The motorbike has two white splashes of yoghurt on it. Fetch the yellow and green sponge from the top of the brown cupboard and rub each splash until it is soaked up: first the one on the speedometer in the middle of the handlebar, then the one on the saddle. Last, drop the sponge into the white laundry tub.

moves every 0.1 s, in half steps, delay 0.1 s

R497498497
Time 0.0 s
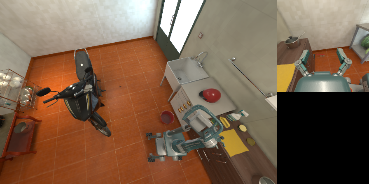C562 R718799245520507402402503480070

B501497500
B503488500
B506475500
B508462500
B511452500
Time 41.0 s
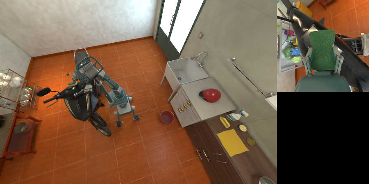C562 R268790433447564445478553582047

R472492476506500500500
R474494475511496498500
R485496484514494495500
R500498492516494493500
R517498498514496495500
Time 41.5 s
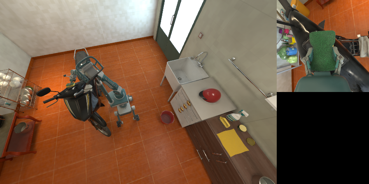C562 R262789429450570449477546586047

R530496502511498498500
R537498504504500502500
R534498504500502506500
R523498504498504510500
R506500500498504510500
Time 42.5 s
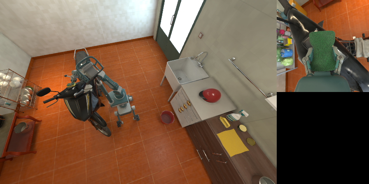C562 R264789428445569454476540588047

R499500496502496493500
R518500502
R525500504499500501500
R518498502
hold
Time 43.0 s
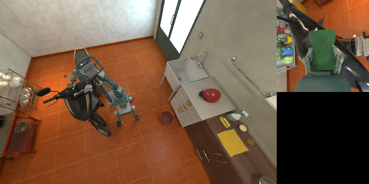C562 R266789429448571453476541588047

R504500499
hold
hold
R501476504
R501448513501500499500
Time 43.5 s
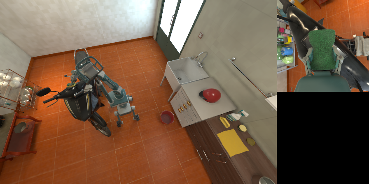C562 R266789429448571453476541588047

R506422519504498502500
R519412518506494503500
R551414507513488507500
R578428495518484513500
R591438489521480516500
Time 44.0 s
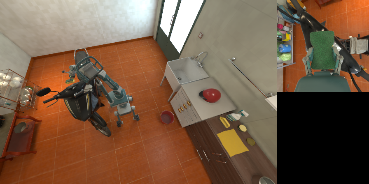C562 R273769432448572455469533589046

R595442487522478515500
R597444486522478515500
R592446487521480513500
R581452490519482512500
R568460491515484510500
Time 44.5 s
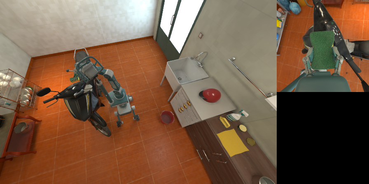C562 R298754429445573459449509585046

R550472492511488506500
R533480494507492504500
R517488498504496502500
R507494499
hold
